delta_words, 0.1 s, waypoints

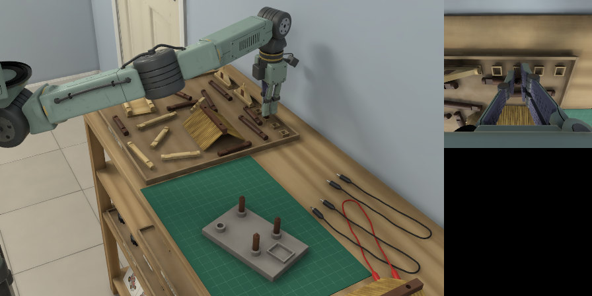R 135 734 1283, 0 100 0, 47 0 -88, 10. Base. Camera 779, 1 56 83, 100 -1 0

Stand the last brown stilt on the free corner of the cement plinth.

R left 8 up 28 near 27 tipaway 0 close 10 B500500500
